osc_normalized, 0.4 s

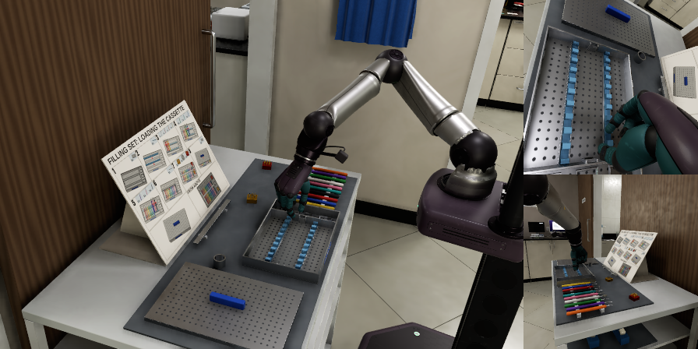R 445 247 927, -7 -18 -98, 34 92 -20, 7, tips 15 31 124, 16 63 125, 7 43 74, -10 40 66, -21 39 60. Base. Camera 58 1297 1646, 38 -79 -48, -89 -45 5

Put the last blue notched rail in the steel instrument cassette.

[-0.021, -0.123, 0.006, 0.157, -0.015, 0.413, 0.85, 0.000, 0.000, 0.000, 0.000, 0.000, 0.000, 0.000, 0.000, 0.000, 0.000, 0.000, 0.000, 0.000, 0.000, 0.000, 0.000, 0.000, 0.000]
